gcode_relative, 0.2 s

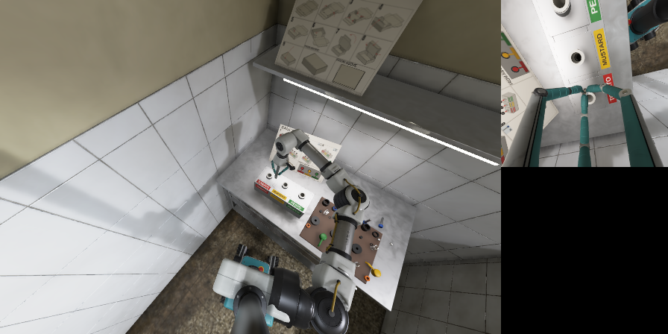R 582 21 205, 0 0 -100, -44 90 0, 11, tips 0 -12 199, 11 6 199, -10 6 199. Base. Camera 50 16 1094, 51 17 -85, 31 -95 0

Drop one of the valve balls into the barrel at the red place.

G91 G1 X9.4 Y24.4 Z-12.9 A0.0 B0.0 C0.0 S0.0
